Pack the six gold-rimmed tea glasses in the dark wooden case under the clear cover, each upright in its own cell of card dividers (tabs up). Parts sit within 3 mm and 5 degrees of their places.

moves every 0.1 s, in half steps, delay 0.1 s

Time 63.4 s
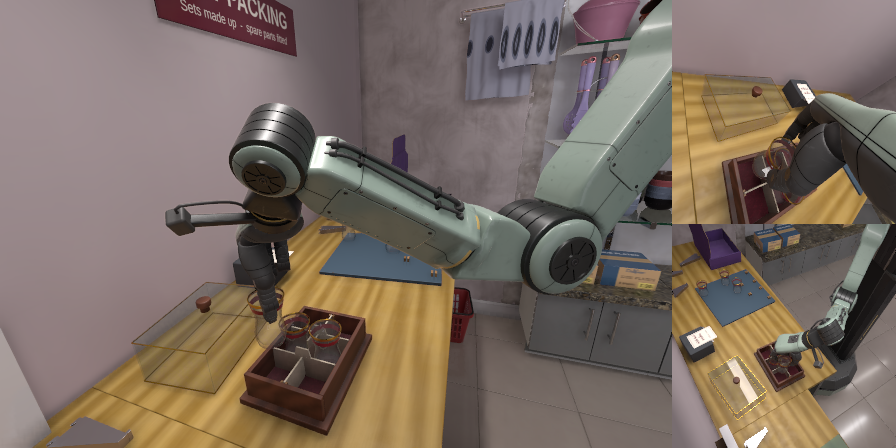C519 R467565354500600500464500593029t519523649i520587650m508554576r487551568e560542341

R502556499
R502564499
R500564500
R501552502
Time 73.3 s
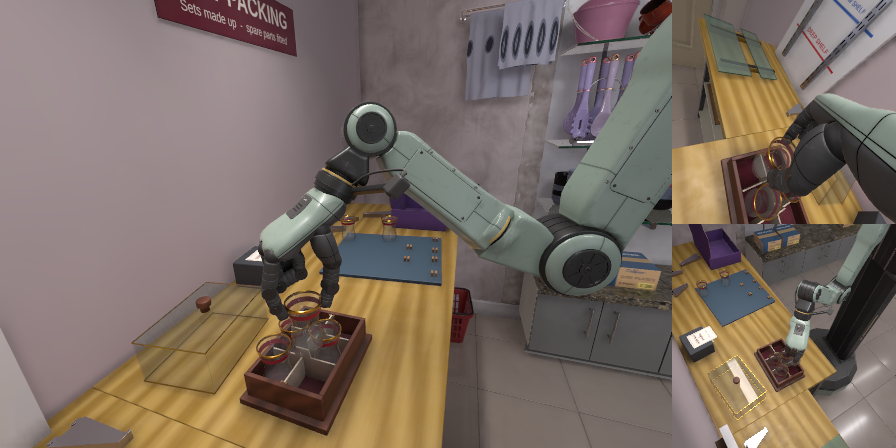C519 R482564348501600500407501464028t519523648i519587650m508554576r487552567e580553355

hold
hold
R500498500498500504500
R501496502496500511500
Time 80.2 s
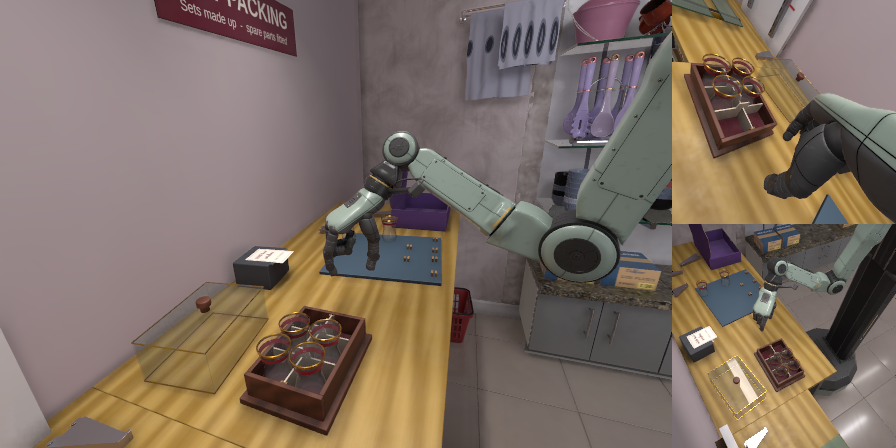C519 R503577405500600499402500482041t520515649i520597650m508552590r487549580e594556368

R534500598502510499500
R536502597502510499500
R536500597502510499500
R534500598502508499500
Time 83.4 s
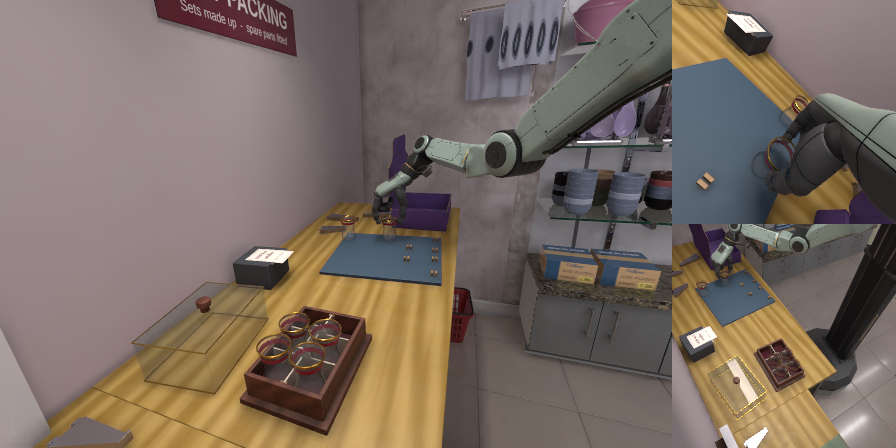C519 R539587506500600501401500513032t520521649i520590650m508552590r487549580e595525424

R500498500t500500499i500499500
R499484498t500504499i500495499m500500499r500500499
R497468492t500509499i501491498m500500496r500500496
R485456471500496500500t501512499i502488498
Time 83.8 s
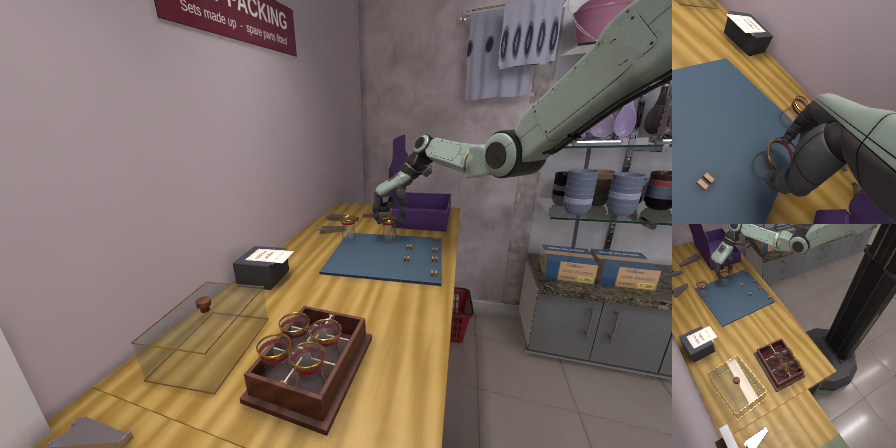C519 R539586506500600501401500513029t520522648i520588650m508552589r487549580e595526424

R474452444500492500500m500500496r500500496
R464460422500490500500t501513498i501488498m500500496r500500497
R456472410499490498500m500500496r500500497
R454480406499490498500m500500496r500501497
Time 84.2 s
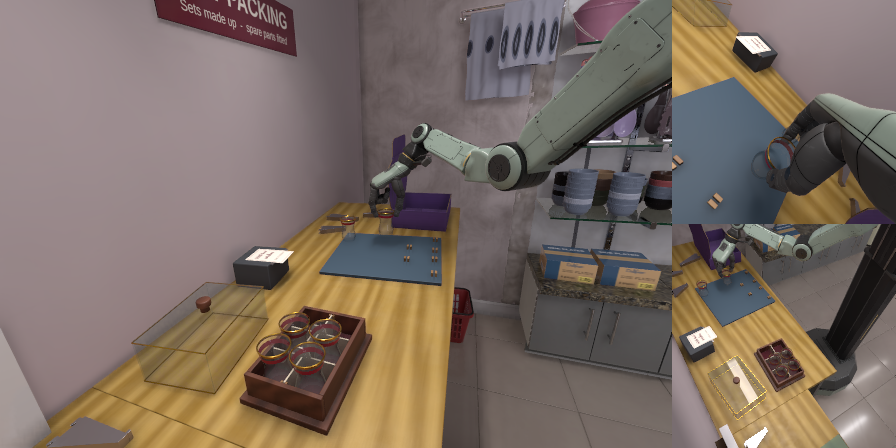C519 R534577495499600501400499509028t520523649i520587650m508553584r487549574e593533416

R454480406497488500500
R454480406497488500500t501512498m500500496r500501497
R454480406498488501500
R454480406498488501500m500501497r500501497
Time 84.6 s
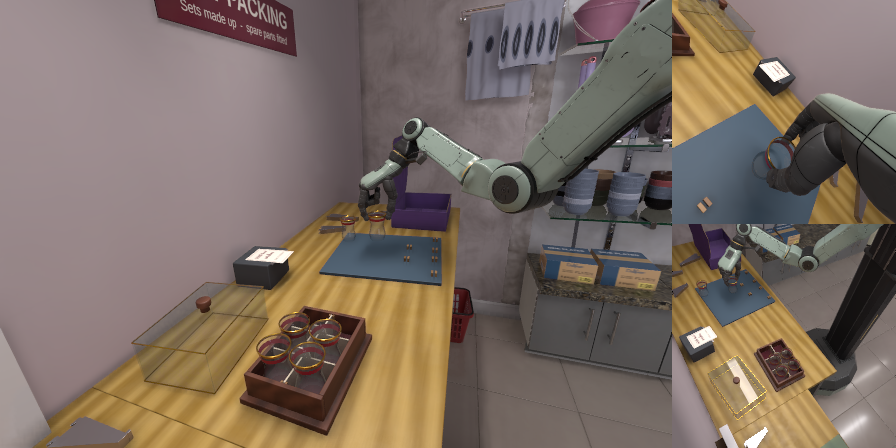C519 R524573474500600501400500500028t520523649i519587650m508553579r487550571e590540405

R456478405497488500500
R454480406497488500500
R455482408498490501500m500501499r500501499
R454484406500490500500
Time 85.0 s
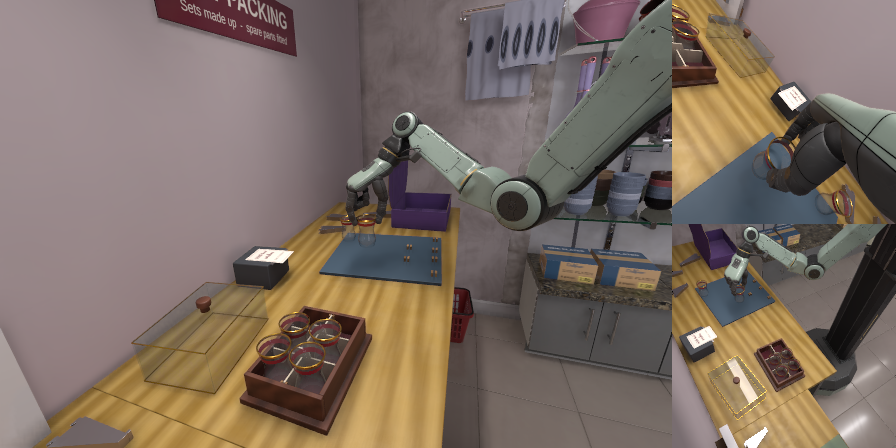C519 R514569453500600501400500492028t520523649i519587650m508554576r487551568e587545395

R456488405500488500500
R456490405498488501500
R456494405497488500500
R454494406497488500500
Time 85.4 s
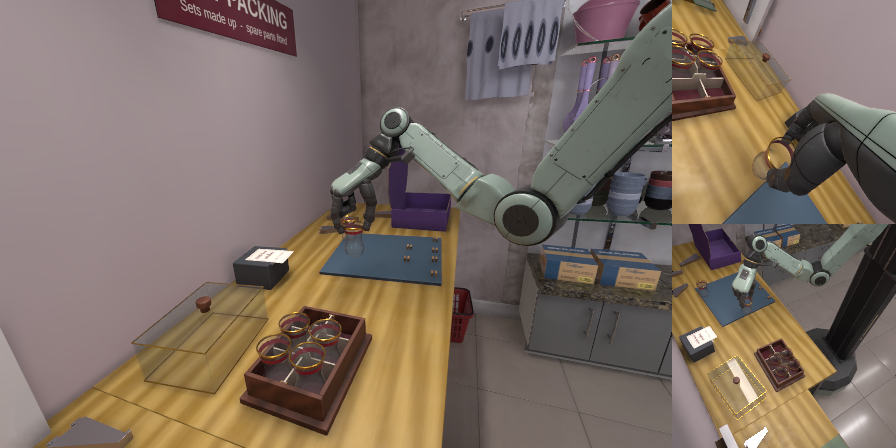C519 R504566432500600501401500483028t520523649i519587650m508554576r487552567e585548386

R454494406498488501500
R454494406498490501500
R456494405498490501500
R456494405500488500500
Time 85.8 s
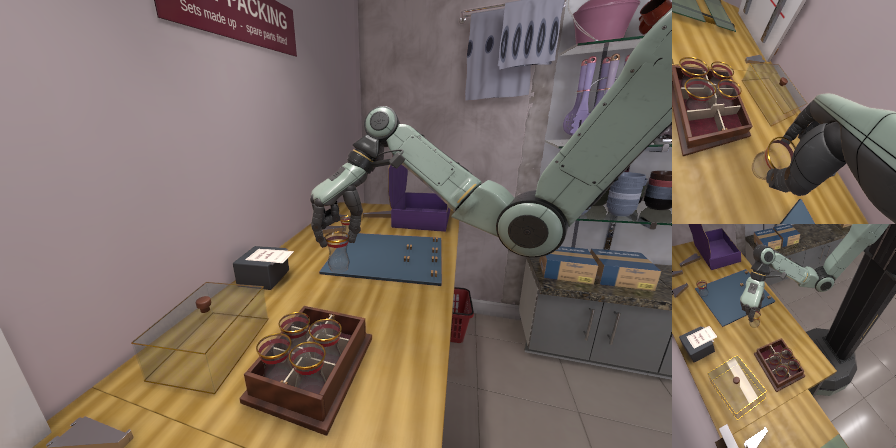C519 R494565412500600501403500475028t520523649i519587650m508554576r487552567e581550378

R455494408500488500500
R457494414498490501500
R463494425498492501500
R475494446498494501500
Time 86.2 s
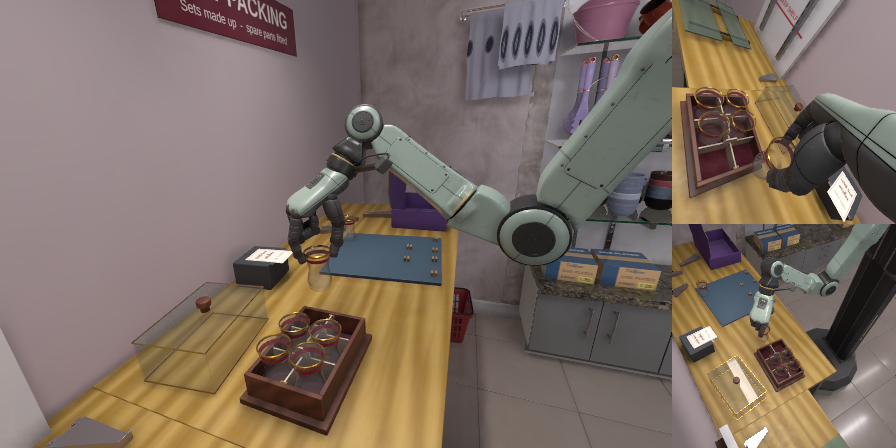C519 R484564391500600501406501467028t520523649i519587650m508554576r487552567e577550371

R487496467498496501500
R494498487
R498498497
hold
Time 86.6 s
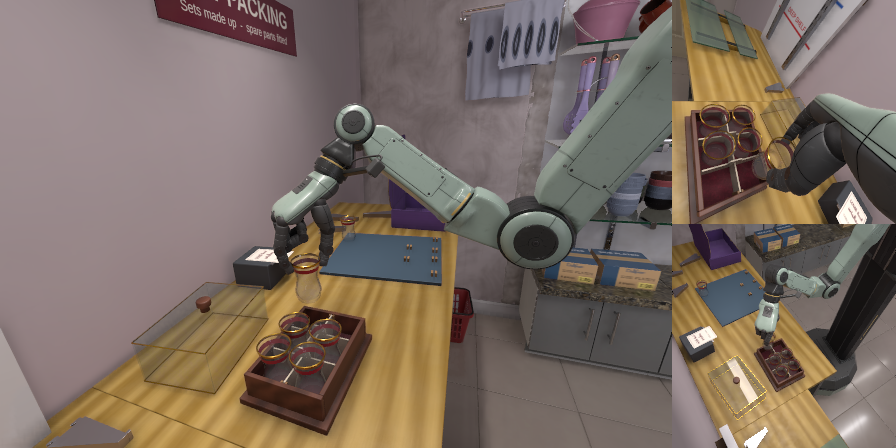C519 R480564383500600501407500464028t520523649i519587650m508554576r487552567e575549369

hold
R503510500500498500500
R503526500
R503544500
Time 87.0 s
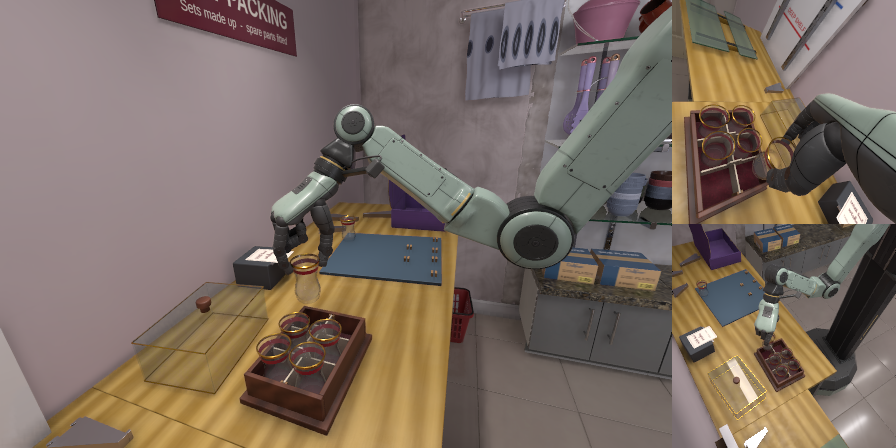C519 R480565383500600500407500463028t520523649i519587650m508554576r487552567e575549369

R501556502
R501564502
R500564500
R502554499t500512498
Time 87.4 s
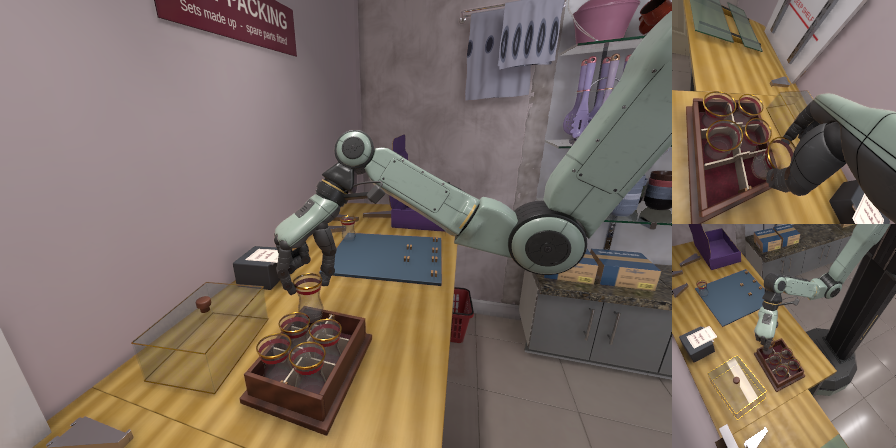C519 R480576383500600500407500463028t520523649i519587650m508554576r487552567e579551367

R502538499
R502524499
R500516500t500509499i502491499
R500508500t500503500i500497500
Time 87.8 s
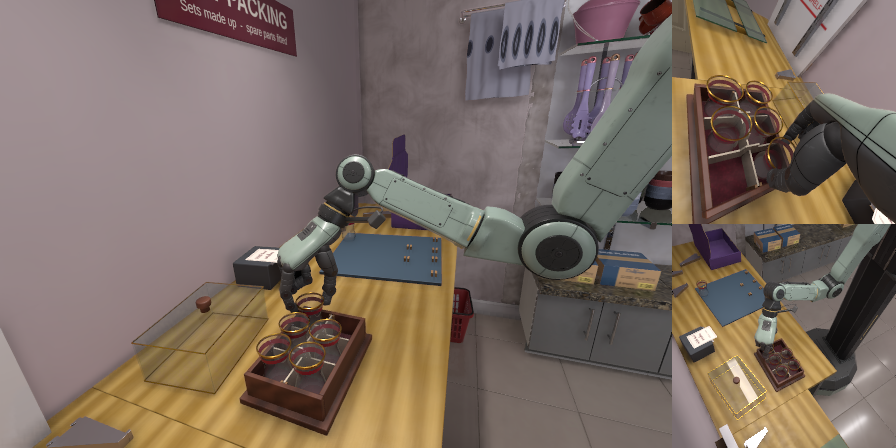C519 R480586383500600500407500463028t519523649i519587650m508554576r487552567e582553366

Rt500499500i499500500
R502504499i500501500
Rt500499500
R500502500i500501500
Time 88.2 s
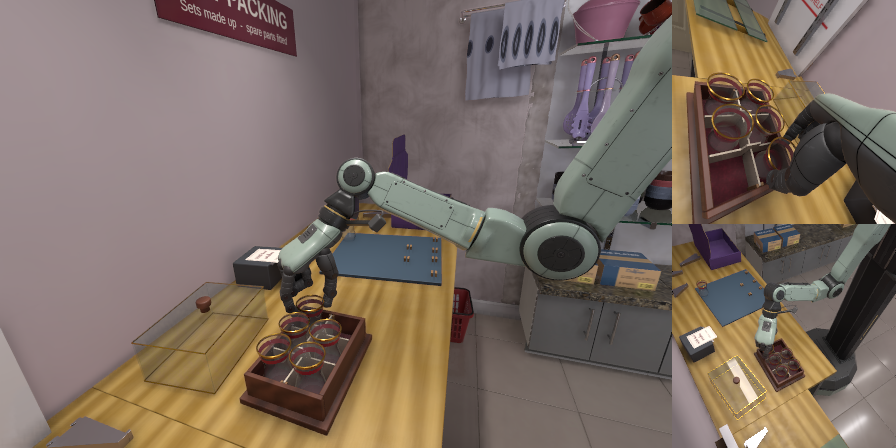C519 R480587383500600500407500463031t519521649i519588650m508554576r487552567e583553366

hold
R501496502t501496500i500505500m500500501r500500501
R501492502t500493500i500508500m500499506r500498505
Rt500494500i500508500m500499507r500497508
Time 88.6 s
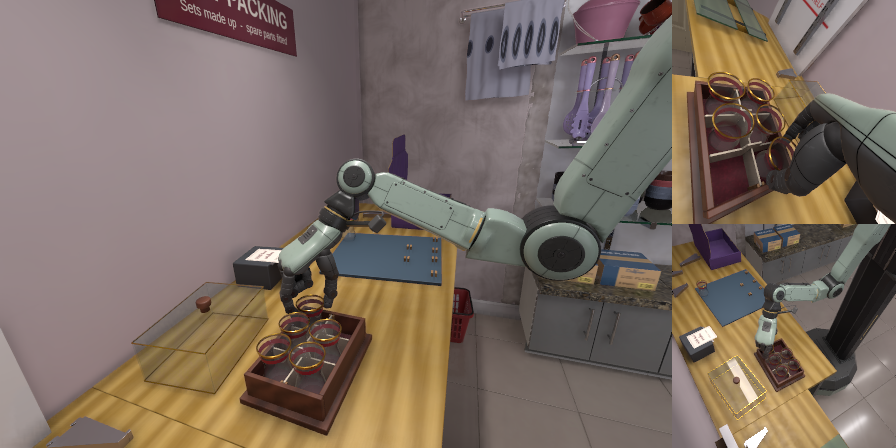C519 R480587383500600500407500463033t519520649i519590650m508554576r487552568e583553366

R500498500m500500507r500497508
Rm500500507r500499506
Rm500499506r500500504
R500498500
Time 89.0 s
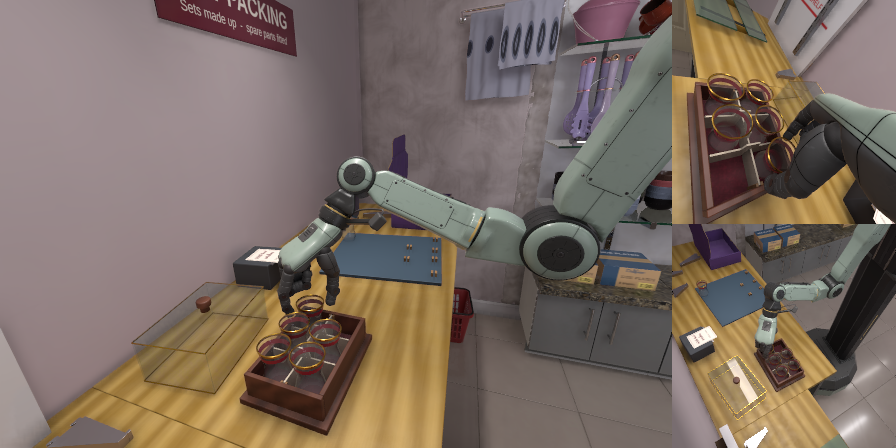C519 R480586383500600500407500463042t519514649i519598650m508553585r487548577e582553366

R500484500
R501470504500502500500m500500501r500500501
R505458522500508500500
R509456544500516500500
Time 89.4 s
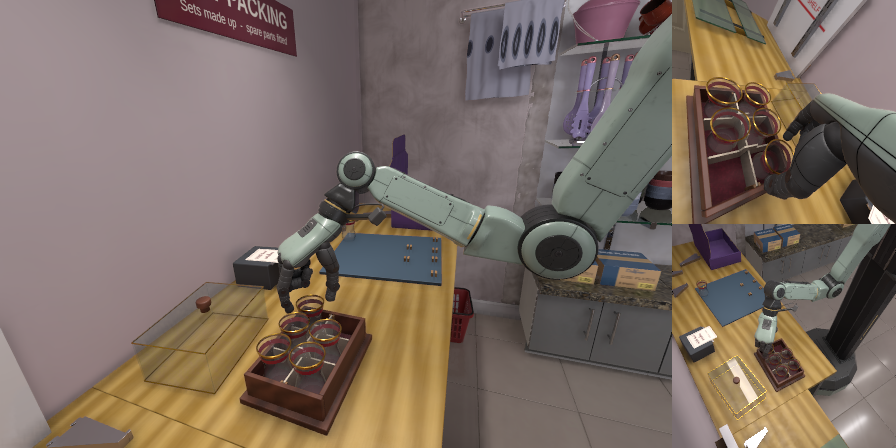C519 R480583383500600500407500464042t519514649i519598650m508552589r487548579e582553366

R513472571500524500500
R516492594499530498500
R517500602499534498500
R518502600500536500500
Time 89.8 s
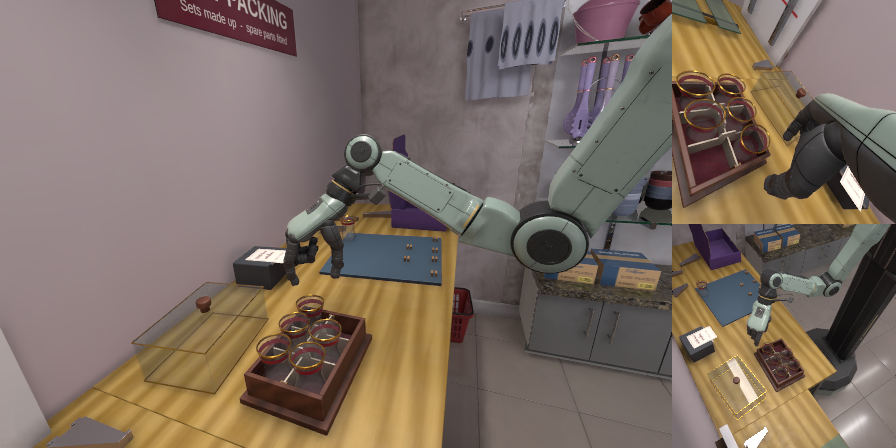C519 R483577398500600500402500480042t519514649i519598650m508553589r487548580e582552370

R519502602503536500500
R519502602503534500500
R518500600502534499500
R518500600502536499500
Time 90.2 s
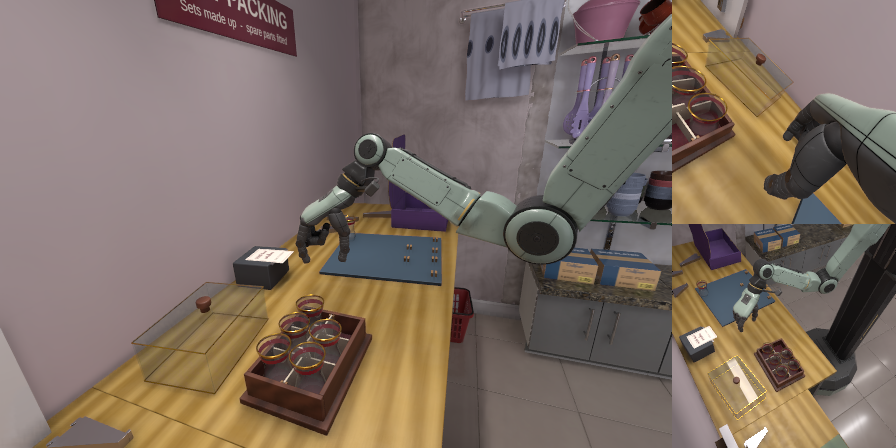C519 R487577420500600500400500507042t519514649i519598650m508553589r487548580e583551376

R517500602503536500500
R519502602503534500500
R519500602503534500500
R518502600501536502500
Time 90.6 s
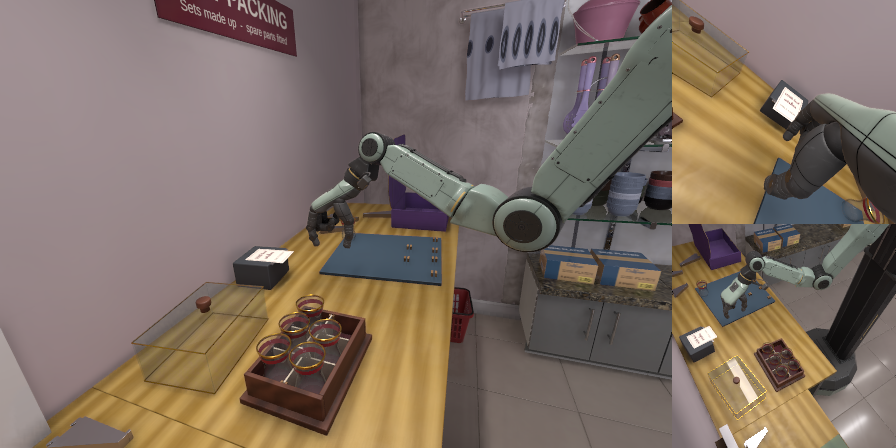C519 R491578443500600500406500533042t519514649i519598650m508553589r487548580e581548383

R517500602501536502500
R517500602502536499500
R518500600502534499500
R518502600503534500500
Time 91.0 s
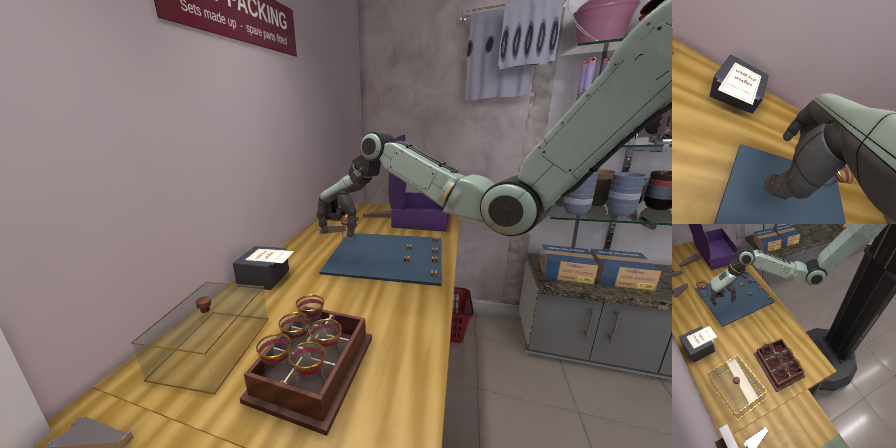C519 R496578465500600499418500558042t519514649i519598650m508553589r487548580e579544392

R517500602503536500500
R517500602503536500500
R517500602503536500500
R517500599502534499500
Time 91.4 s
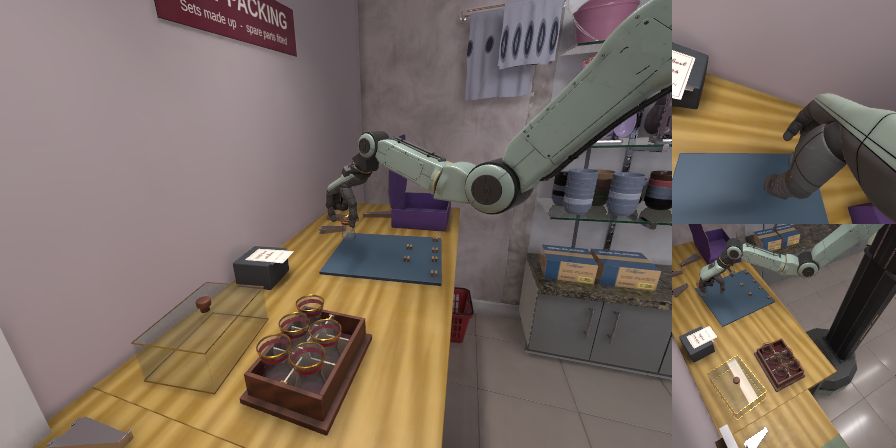C519 R500578488500600499436501577042t519514649i519598650m508553589r487548580e576536402

R516500592502532499500
R513500581504528499500
R509500557504520499500
R505498532503512500500
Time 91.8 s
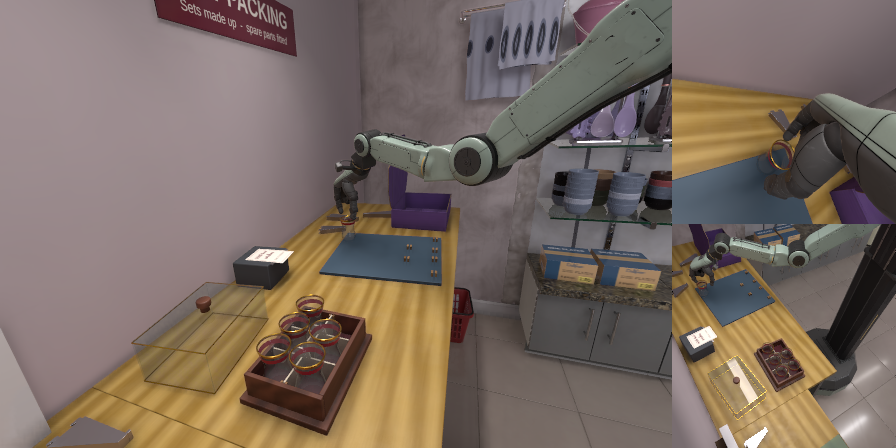C519 R504578508500600499457501590042t519514649i519598650m508553589r487548580e571524414

R501500514
hold
R499500498
hold
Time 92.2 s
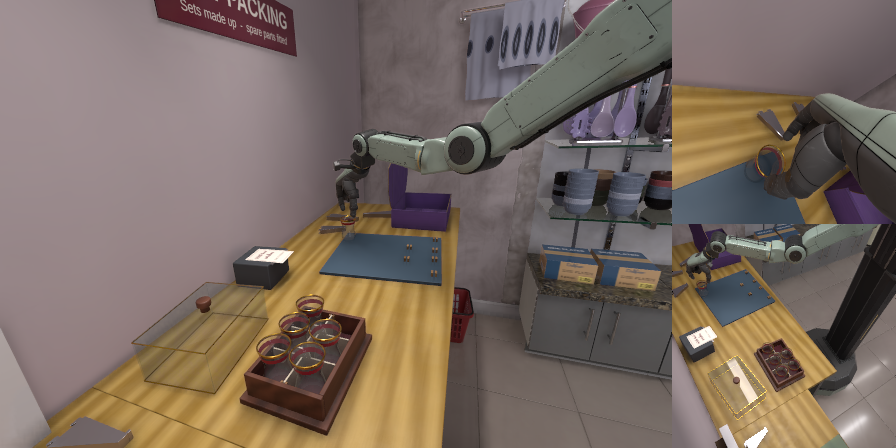C519 R504578513500600500462500592042t519514649i519598650m508553589r487548580e570520417

hold
hold
R499510498500502500500
R499522498
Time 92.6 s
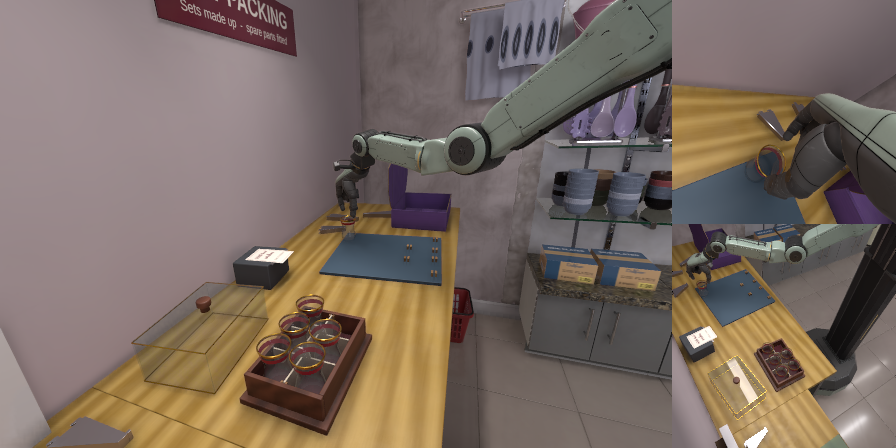C519 R504578513500600500462500592042t519514649i519598650m508553589r487548580e570521416

R497532500
R498536501t500502500i500499500
R500532500t500505500i500495500
R500520500
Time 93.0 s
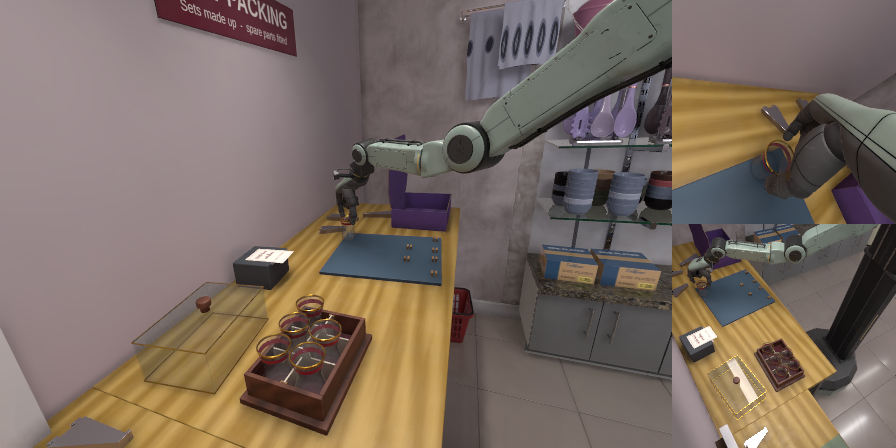C519 R504586513500600500462500593041t519515649i519597650m508553589r487548580e569520417

R500508500t500504500i500495500
Rt500504500i500494500
Rt500504500i500494500
Rt500504500i500494500
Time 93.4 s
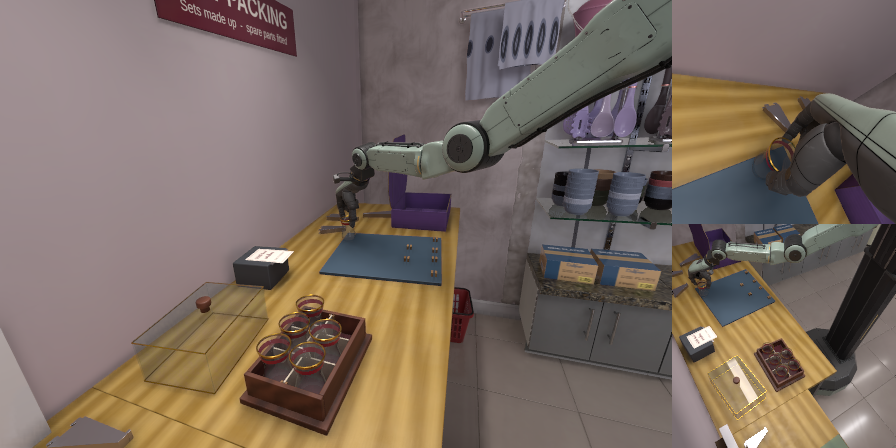C519 R504587513500600500462500593032t519520649i519590650m508553589r487548580e569520417

Rt500499500i500493500
Rt501503499i501495499
Rt501508498i501492498m500500497r500500497
R502496499t501514498i501490498m500499496r500500496
R500482497i501490498
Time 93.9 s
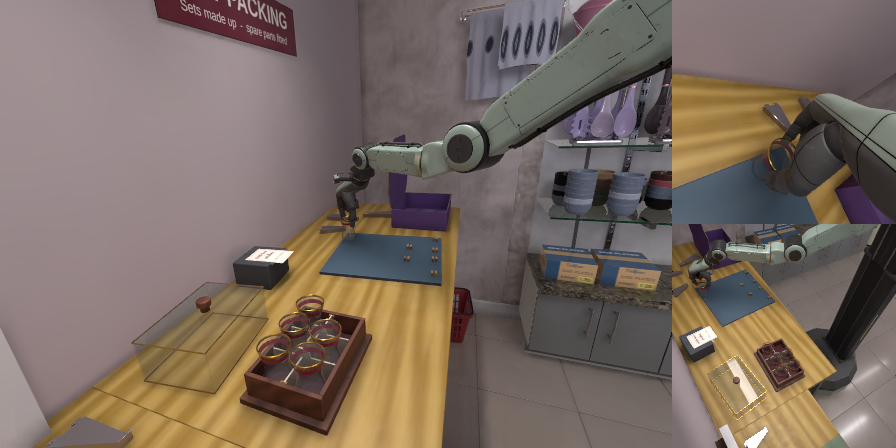C519 R504588513500600500462500593029t519521648i520586650m508553589r487548579e569520417

R499468493i502489498m500500496r500500496
R497460474m500500496
R497460454m500500496r500500497
R496464437i501488498m500500496r500501497
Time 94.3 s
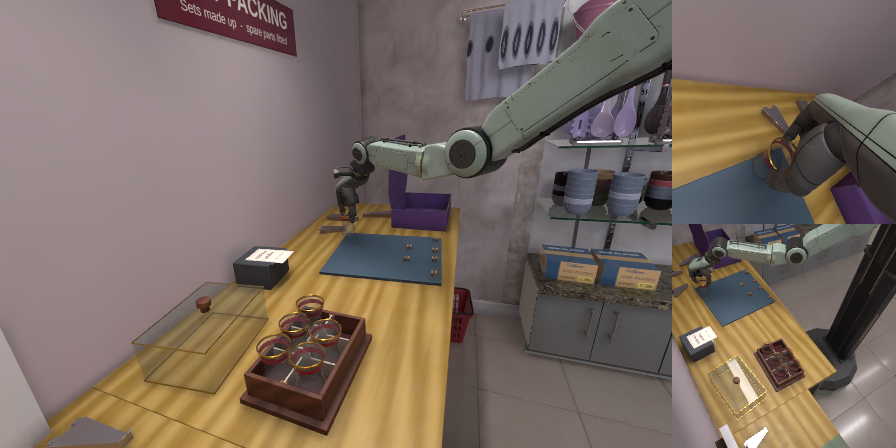C519 R504582510500600500462500593028t519522648i520586650m508552583r487548574e570523414

R494472421
R492478407m500500496r500501497
R492478399499502498500
R492478397m500501498r500501498
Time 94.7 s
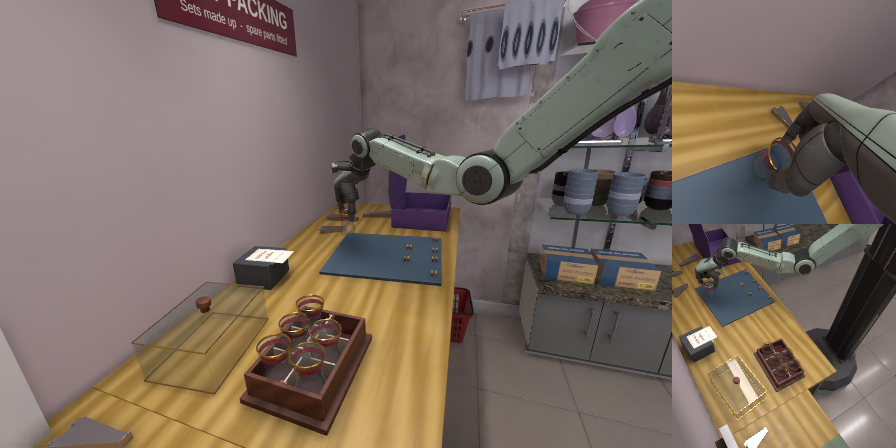C519 R503576494500600501462499593028t519522648i520586650m508552579r487550570e573535402

R491478395
R492480394m500502499r500502498
R494478395
R492478397
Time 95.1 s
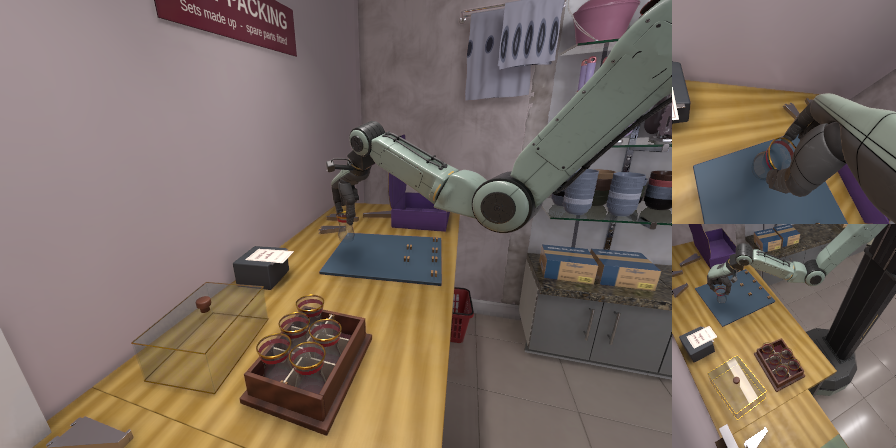C519 R501571471500600501463499593028t519522648i520586650m508553576r487551568e576543389

R491480395
R492484394
R492488394
R491490395
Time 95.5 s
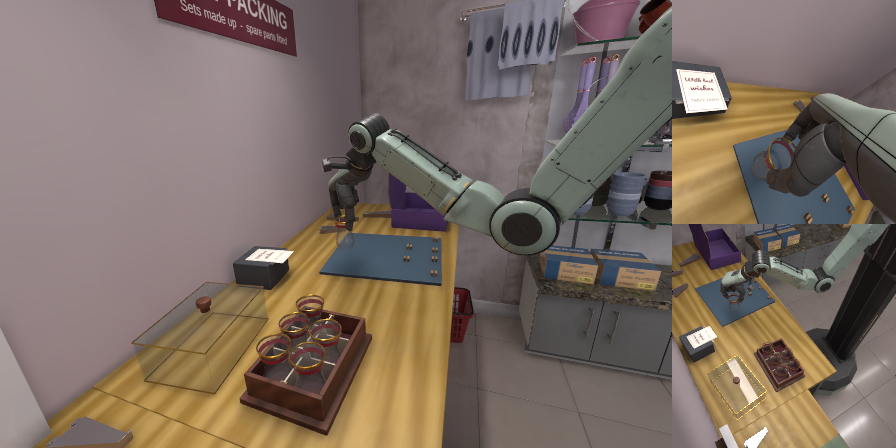C519 R500567448500600501463499593029t519522648i520586650m508554576r487552567e578549377

R491494395
R491496392
R491494392
R491494392
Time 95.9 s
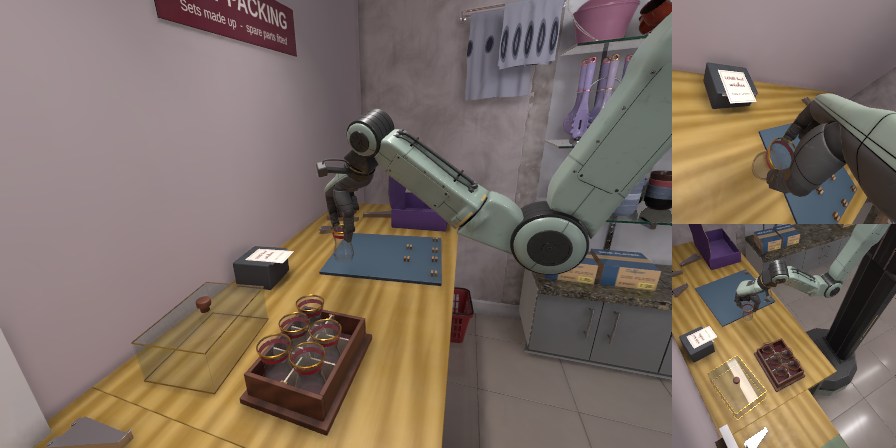C519 R498566425500600501463499593029t519522648i520586650m508554576r487552567e581552367

R492496394
R492496394497502500500
R491494392
R491496395
